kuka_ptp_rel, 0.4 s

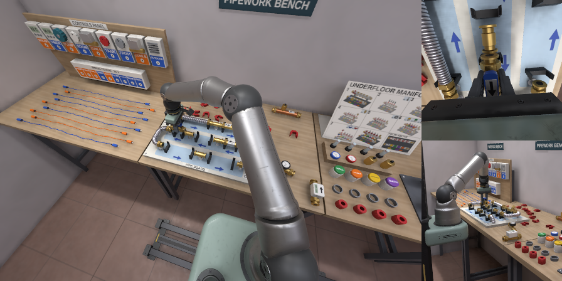R joints -28 57 36 70 -34 62 -23, 478 484 79, 0 2 -100, -100 0 0, 25. Torso joints 526. Base. Camera 3 171 708, 57 16 -81, 27 -96 0

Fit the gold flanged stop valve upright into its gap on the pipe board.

PTP_REL {A1 -0.92, A2 1.69, A3 -1.07, A4 -0.12, A5 -0.85, A6 -1.48, A7 0.68}
GRIP(0.0)
